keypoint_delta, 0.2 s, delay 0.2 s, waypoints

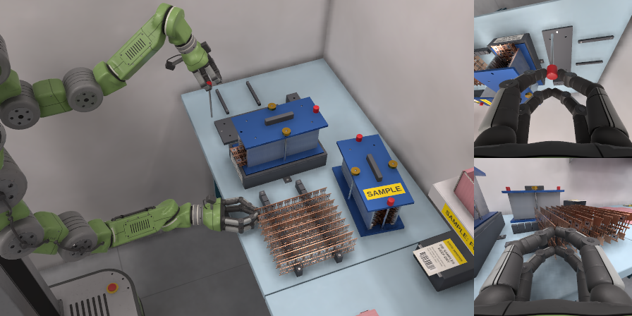R 15 1234 844, 100 1 0, 0 0 -100, 0, tips 19 -3 144, 18 8 146, -18 8 146, -18 -3 145. L -102 1028 1195, 41 91 7, -17 0 99, 12, tips 18 12 146, 18 -16 146, -18 -6 146, -18 4 146. Base. Camera 1278, -2 76 65, 100 3 0

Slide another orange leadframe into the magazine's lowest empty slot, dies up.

R497500476494499541501499542t500524483i500460469m500459468r500539467 L502500500499500488495500511t501487494i501519491m500518491r500481489 B500500500
